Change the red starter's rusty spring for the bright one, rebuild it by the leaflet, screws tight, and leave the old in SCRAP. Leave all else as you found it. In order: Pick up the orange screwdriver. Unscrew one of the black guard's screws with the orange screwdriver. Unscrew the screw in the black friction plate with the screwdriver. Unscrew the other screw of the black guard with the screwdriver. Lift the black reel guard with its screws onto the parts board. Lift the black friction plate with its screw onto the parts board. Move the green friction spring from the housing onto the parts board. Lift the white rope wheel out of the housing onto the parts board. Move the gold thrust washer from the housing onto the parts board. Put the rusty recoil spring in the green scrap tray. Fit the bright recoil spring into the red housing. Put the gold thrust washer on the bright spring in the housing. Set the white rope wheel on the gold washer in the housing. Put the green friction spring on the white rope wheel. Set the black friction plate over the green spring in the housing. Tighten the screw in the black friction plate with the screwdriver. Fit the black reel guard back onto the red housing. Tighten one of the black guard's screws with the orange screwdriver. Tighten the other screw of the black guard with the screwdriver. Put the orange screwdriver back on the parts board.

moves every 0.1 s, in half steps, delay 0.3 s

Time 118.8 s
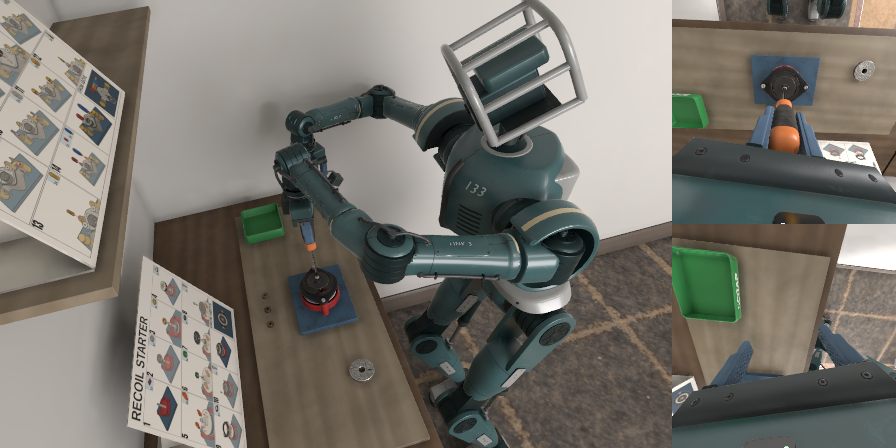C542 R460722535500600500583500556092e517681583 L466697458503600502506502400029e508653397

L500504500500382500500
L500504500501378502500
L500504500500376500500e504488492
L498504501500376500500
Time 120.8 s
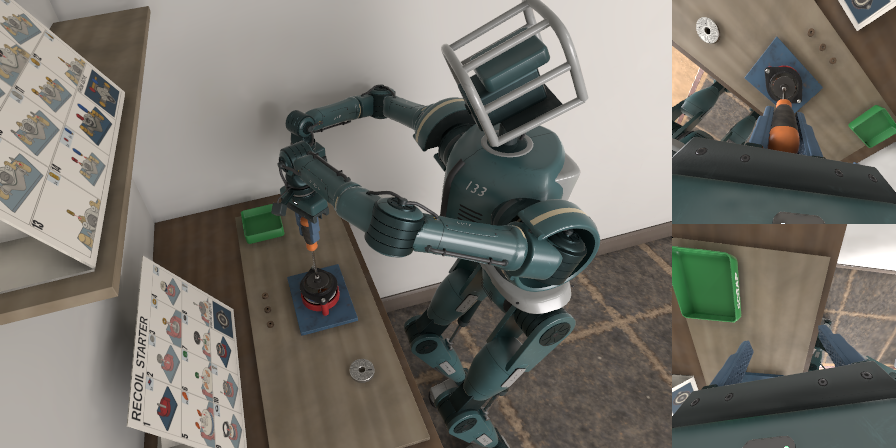C542 R460722535500600500583500556092e517681583 L465697458499600497421501562029e512641400

L500506500500426500500
L500506500500470500500
hold
hold
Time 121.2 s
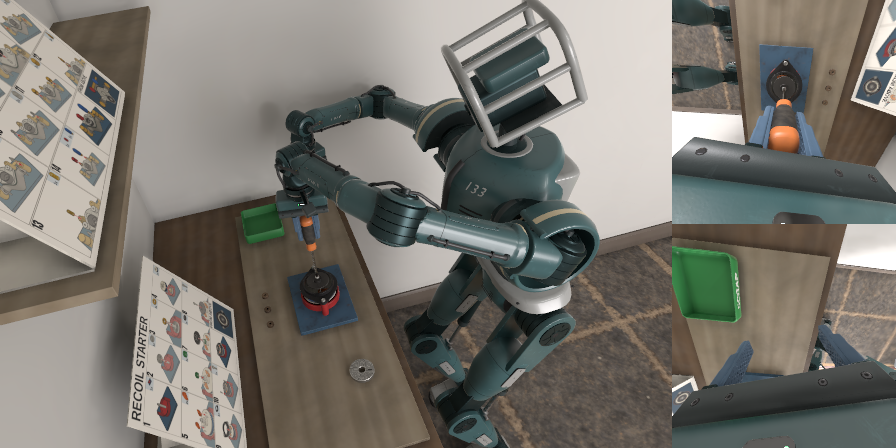C542 R460722535500600500583500556092e517681583 L465697458502600498400501491029e513637402

L498496501
L498488501500508500500
L501486502500548500500
L503490501500594500500e497506495
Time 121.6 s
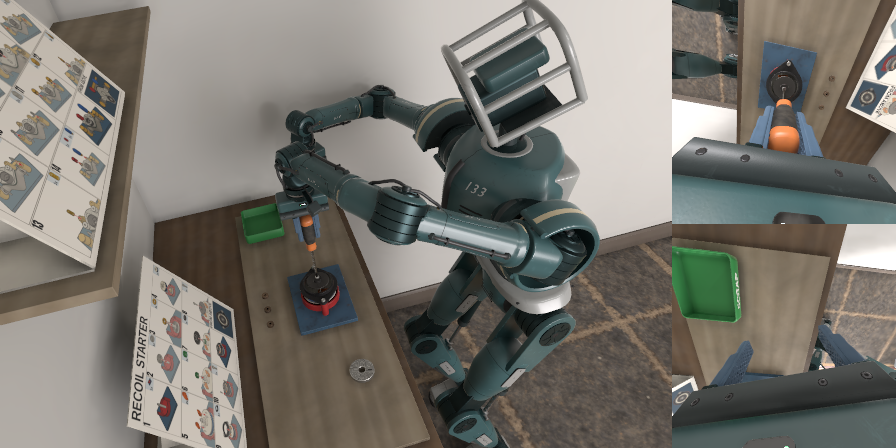C542 R460722535500600500583500556092e517681583 L465697458502600498402501479029e513637403

L500498500500618500500e496510493
L500500500499620498500
L500500500499622498500
L500498500500620500500e495514486
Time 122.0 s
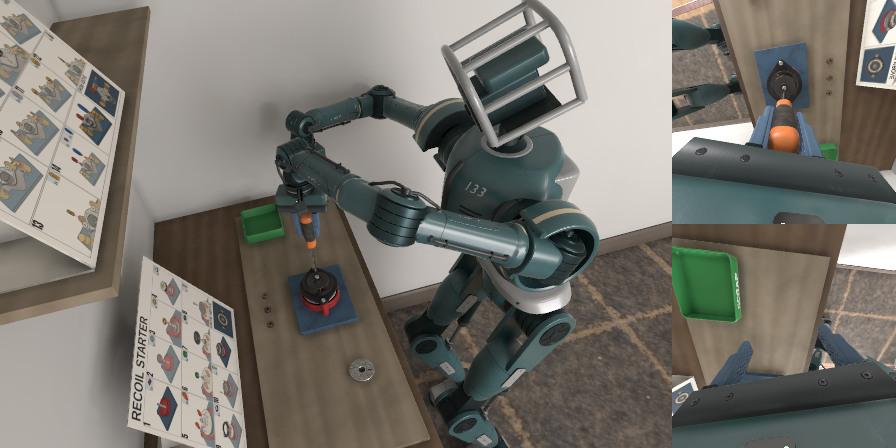C542 R460722535500600500583500556092e517681583 L465695458501600497403501523029e513637402

L502500499500622500500
L502500499500622500500e495512486
L500500500499622498500
L500498500499620498500
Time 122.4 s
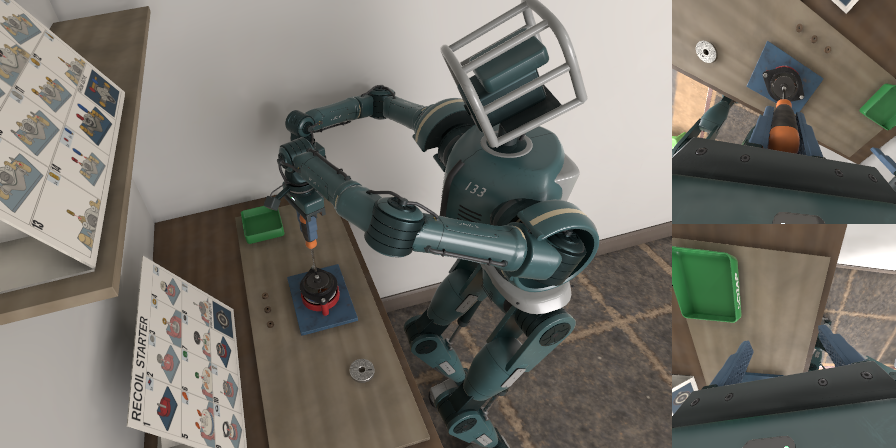C542 R460722535500600500583500556092e517681583 L465695458498600497456501590029e512640400

L500500500502622499500e497514488
L502500499502622499500
L502500499500622500500
L500500500498622501500e495516496
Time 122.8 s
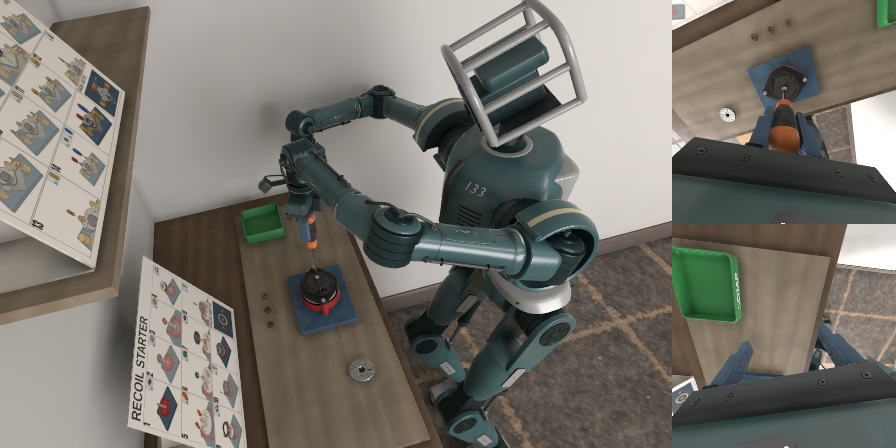C542 R460722535500600500583500556092e517681583 L466695458497600500541502591029e511644397

L499500498500622500500
L499498498499620498500
L499500498499622498500e497512502
L499500503500624500500
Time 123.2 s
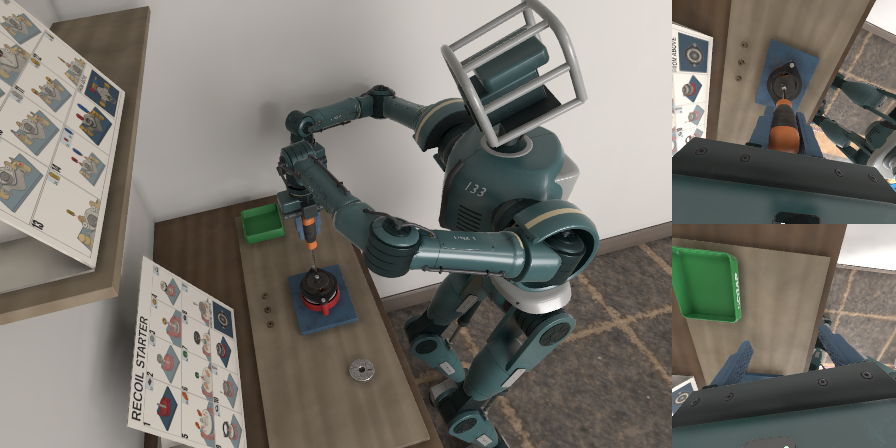C542 R460722535500600500583500556092e517681583 L466695458497600502594502535029e510647395

L500500500500622500500
L500500500500622500500e497510507
L500500500500622500500
L500500500500614500500
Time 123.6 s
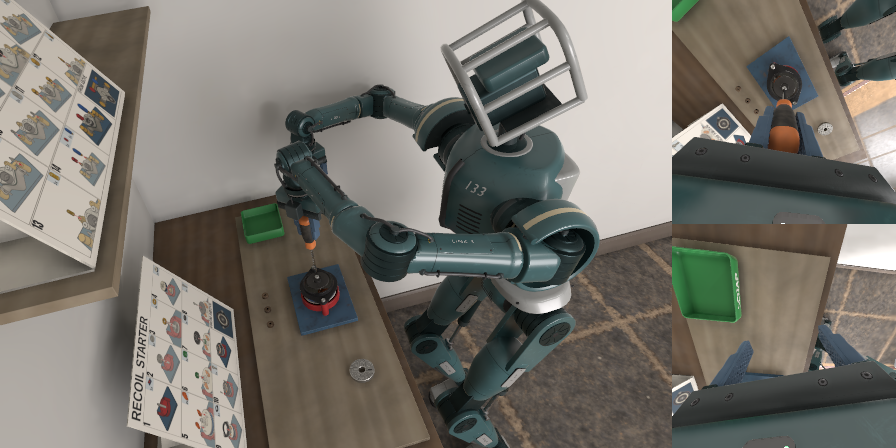C542 R460722535500600500583500556092e517681583 L466695458501600503581501441029e509650396

L500506500500572500500
L500512500500528500500
L500512500
L500510500500494500500e501498497
